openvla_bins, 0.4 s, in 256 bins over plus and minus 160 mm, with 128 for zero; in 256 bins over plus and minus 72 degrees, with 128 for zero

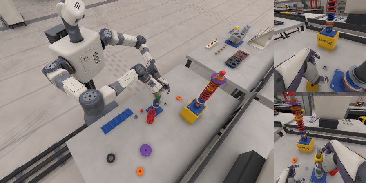R 159 -19 865, 45 24 86, 58 66 -48, 16, tips 15 25 124, 16 66 125, 6 45 62, -10 43 56, -22 42 51. L 222 11 1080, -1 95 31, -100 0 -3, 48, tips 15 -4 124, 15 -90 126, 6 -44 74, -10 -40 66, -21 -39 59. Base. Camera 987, 3 -60 -80

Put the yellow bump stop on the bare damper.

127 151 159 128 128 128 1 128 128 128 128 128 128 128 128 128 128 128 128 128 128 128 128 128 128 128 128 128 130 128 128 128 128 128 128 128 128 128 128 128 128 128 128 128 128 128 128
